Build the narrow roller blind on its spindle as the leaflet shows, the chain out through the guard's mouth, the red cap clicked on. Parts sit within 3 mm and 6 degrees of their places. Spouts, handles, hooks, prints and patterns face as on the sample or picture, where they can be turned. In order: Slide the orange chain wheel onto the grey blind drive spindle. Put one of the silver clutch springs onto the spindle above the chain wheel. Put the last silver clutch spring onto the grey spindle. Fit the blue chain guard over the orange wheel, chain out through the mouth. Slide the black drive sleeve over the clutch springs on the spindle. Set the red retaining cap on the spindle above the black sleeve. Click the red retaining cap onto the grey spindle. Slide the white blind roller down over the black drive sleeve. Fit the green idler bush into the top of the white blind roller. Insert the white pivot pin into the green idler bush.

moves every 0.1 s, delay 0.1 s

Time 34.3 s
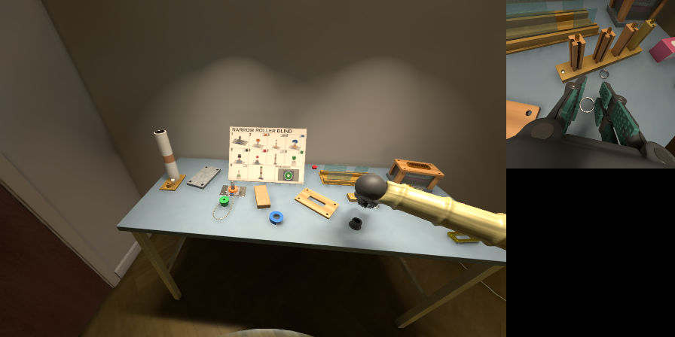C534 R624628384549572548570500428025e683583272 E489534

R453482511500493500500
R451487512500494500500
R450488512500493500500
R450489511500493500500
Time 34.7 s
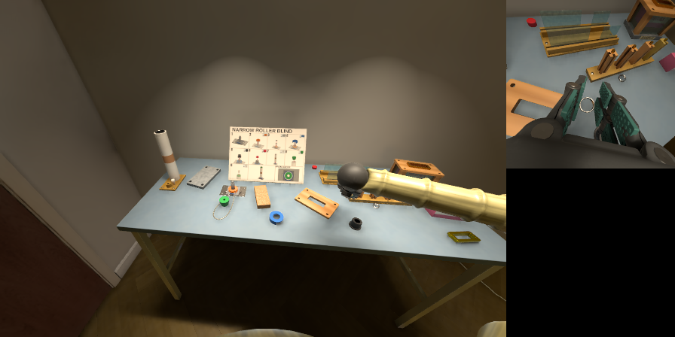C534 R604620389545572553576500435025e678572288 E489534

R450488511500493500500
R450488512500493501500e476476540
R449489512500493501500e475479539
R450489511500493500500
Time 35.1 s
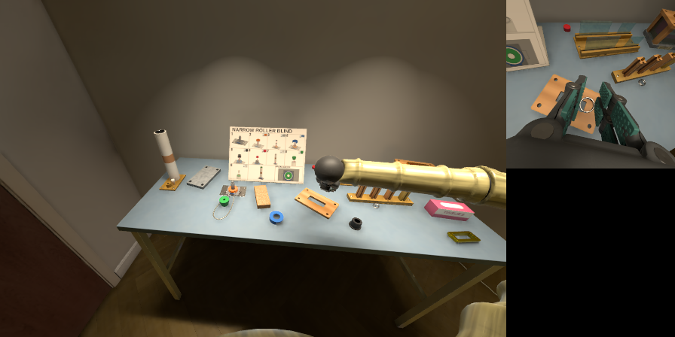C534 R582615394539572557582500443025e668560307 E489534

R450489511500493500500
R450490511500493501500
R450491512500493500500
R451493512500493500500
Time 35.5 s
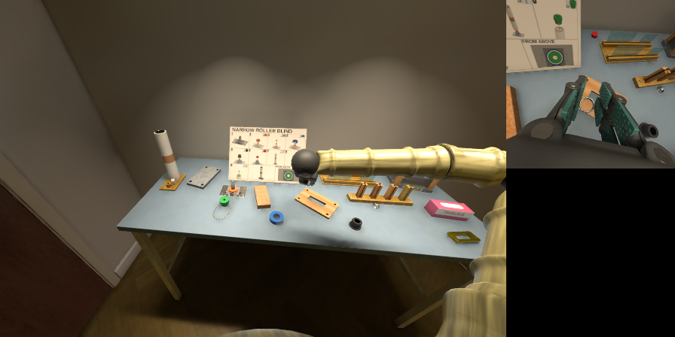C534 R560611399533572561588499452025e655550324 E489534

R450495512500492501500e467488530
R449496512500492501500e466490529
R450497513501493500500e464492529
R449500513501493500500e462492528
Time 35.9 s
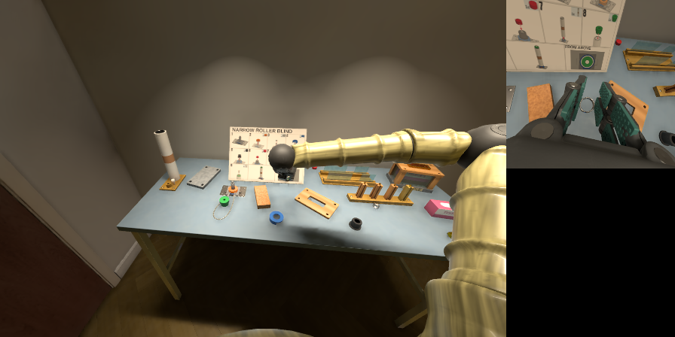C534 R537609404526572564593500462025e639544338 E489534

R450502513500493500500e462493526
R451503513500493500500
R451506513501493501500
R451508514501493501500
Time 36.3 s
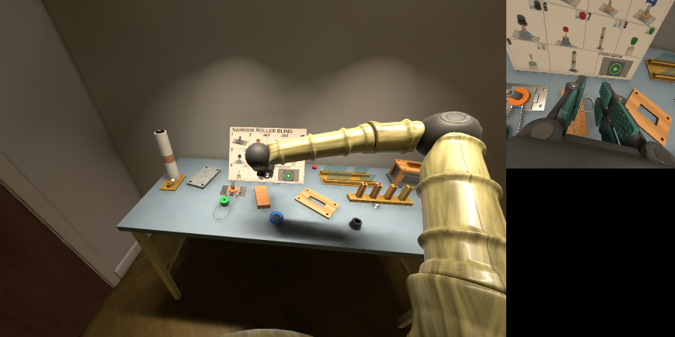C534 R515610410520572566596499472025e621541350 E489534

R451509514500493500500
R451510514500493500500
R451510514501493501500
R453510514501493501500e464509516
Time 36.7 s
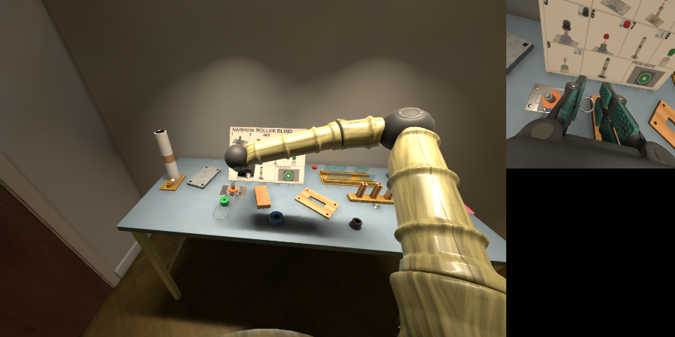C534 R493615416513572568598499481025e603541360 E489534

R457510513500493500500e467510514
R468513510500495500500
R479515507501497501500
R490513504501498501500
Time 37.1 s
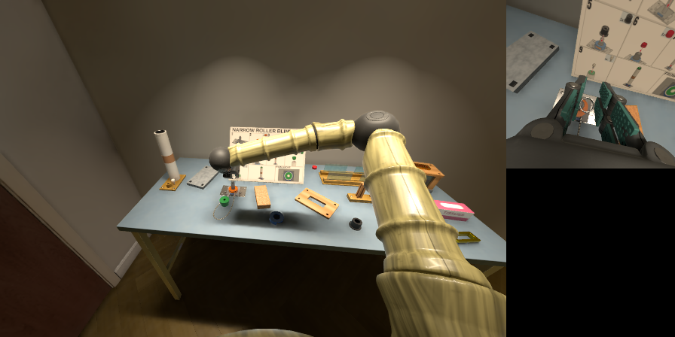C534 R477620421508572569599499489025e588544366 E489534

R498510501
R501505500
R500502500
R500501500
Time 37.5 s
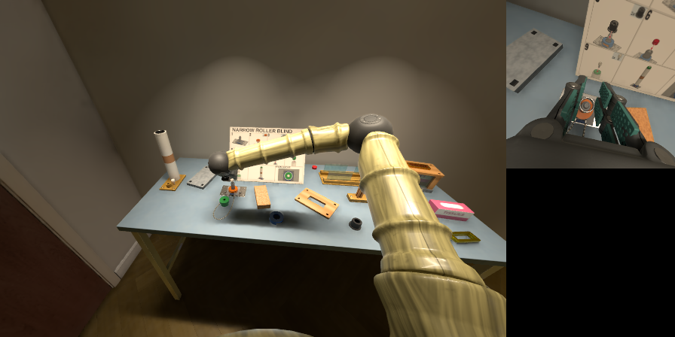C534 R475624422506572569600500491025e586547367 E489534

hold
hold
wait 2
R501503500
R501506501
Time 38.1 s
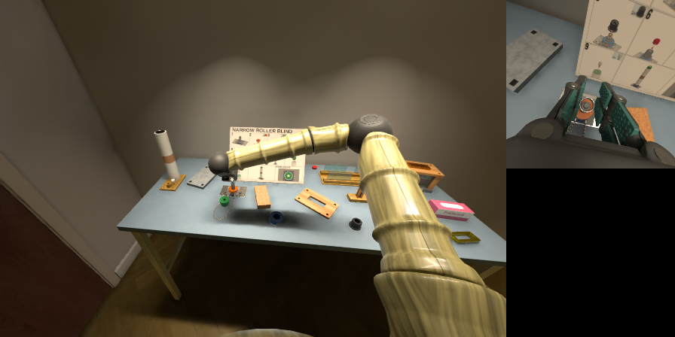C534 R475624422506572569600500491025e586547367 E489534

R501509501
R500511500
R500513499
R500514499
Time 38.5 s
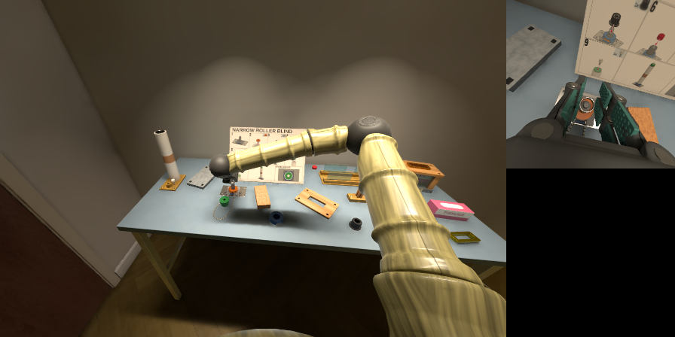C534 R475628422506572569600500491025e586549368 E489534

R500514500
R500514500
R500516500
R500519500
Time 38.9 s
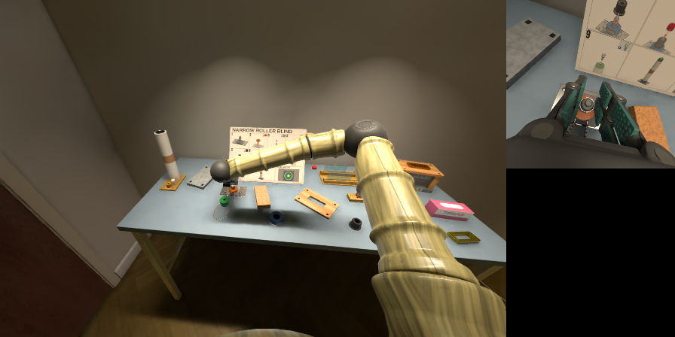C534 R475633422506572570600501491025e585552369 E489534

R500518500
R500514500
R500509500
hold
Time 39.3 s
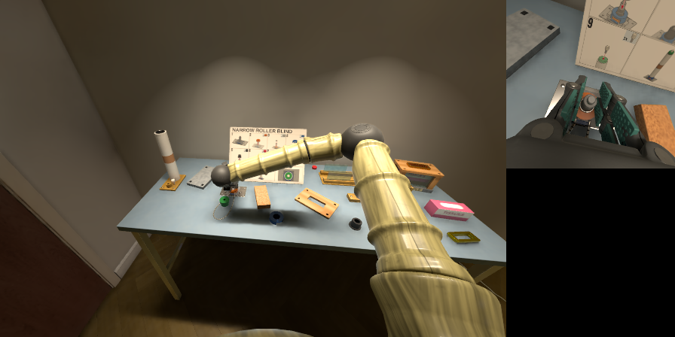C534 R475638422506572570600500491025e584554369 E489534

hold
R500503500
R500501500499500499513
R500500500
hold
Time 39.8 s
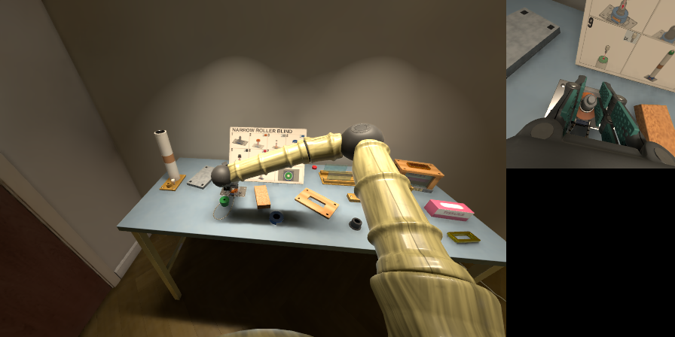C534 R475638422506572569600500491030e584554369 E489534

hold
hold
hold
R500494498
R500487496
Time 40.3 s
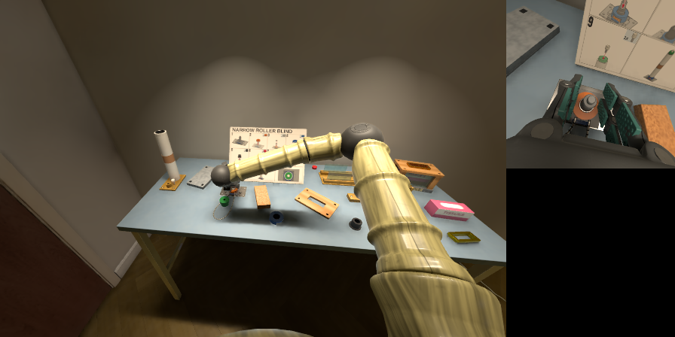C534 R475638422507572569600500491039e584554369 E489534

R500477494
R503469491
R517467489501500500500
R533470488
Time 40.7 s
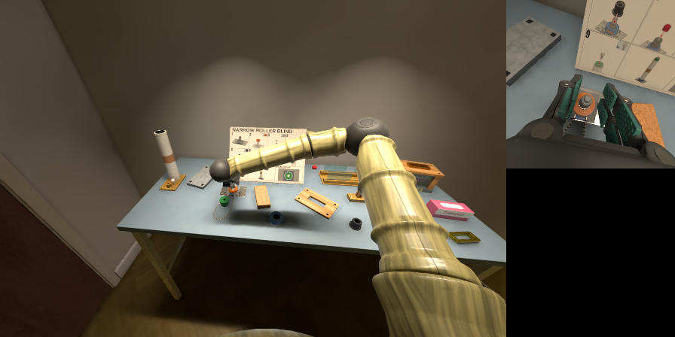C534 R476629419507572569600500491039e586549367 E489534

R545477488502501500500e546491482
R550484490502501500500
R551487491502501500500
R551487490
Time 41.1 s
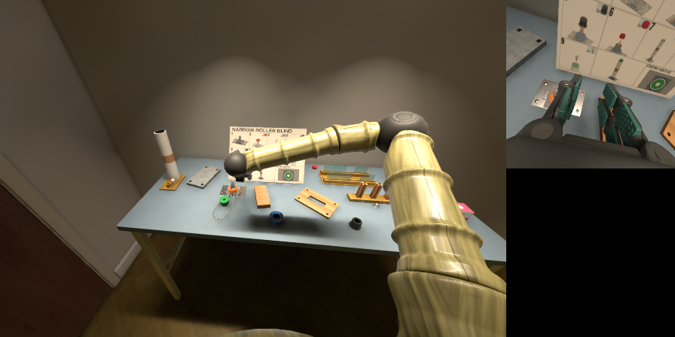C534 R494618415507570571600500490038e605543360 E489534

R552488490502500499500
R551488490502500499500
R551490490502501499500
R552492490
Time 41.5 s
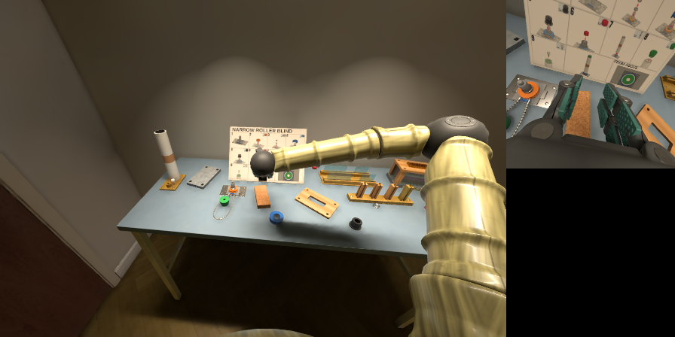C534 R514613411507568573600500491039e628543347 E489534

R552494490502501500500e549515462
R552495490e548518459
R553498491502501499500e546521457
R552500491502501499511
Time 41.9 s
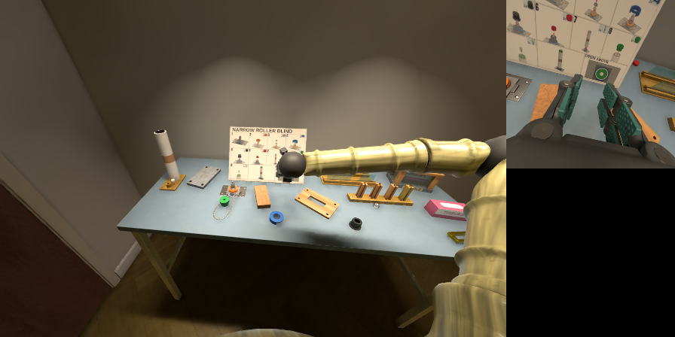C534 R540609406507566575599501490039e649549330 E489534

R552502490502500499500
R552503491502500499500
R552504491502501500500
R553506491502501500500
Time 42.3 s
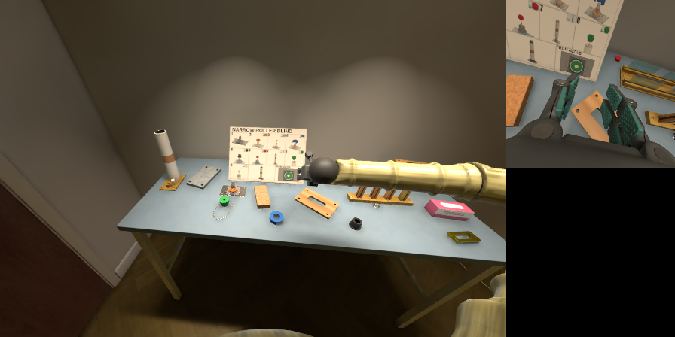C534 R563610402508563577599500490049e668560308 E489534

R552508490502501499500
R551509491503501499500
R551511491
R552511491502500500500
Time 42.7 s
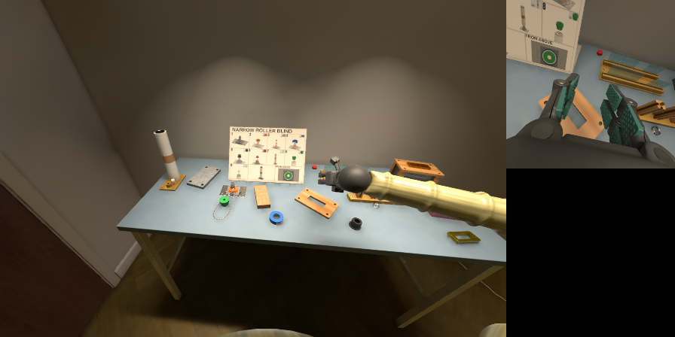C534 R587613398509560579599500488049e680575283 E489534

R551510491503500500500
R551511491
R551511491502501499500e502527450
R552511491502501499500
